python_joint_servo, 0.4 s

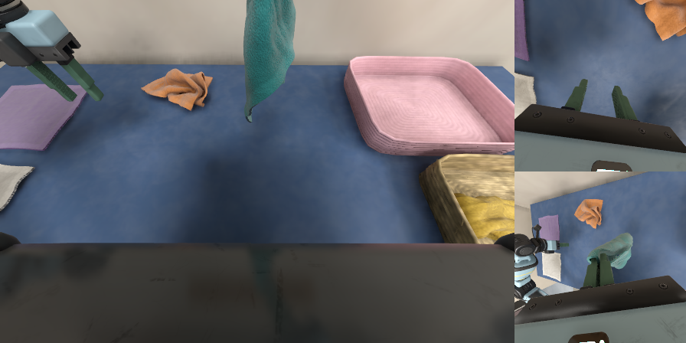R joints 158 21 -71 80 -70 93 60, 505 -27 415, 31 42 -85, 24 -90 -35, 3. L joints 151 59 -104 98 105 -97 39, 517 353 151, 0 -1 -100, 1 -100 1, 46. Torso joints 294. Base. Head 0 61. Camera 214 0 376, 48 0 -88, 0 -100 0
right.servo_j([2.757, 0.373, -1.247, 1.400, -1.214, 1.618, 1.044])
right.gripper.move(0.003)
left.servo_j([2.638, 1.024, -1.811, 1.711, 1.837, -1.698, 0.686])
left.gripper.move(0.046)
torso.move(0.294)
base.move(0.000, 0.000, 0.000)
head.move(0.001, 1.066)

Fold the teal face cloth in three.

right.servo_j([2.741, 0.405, -1.244, 1.414, -1.171, 1.563, 1.312])
right.gripper.move(0.000)
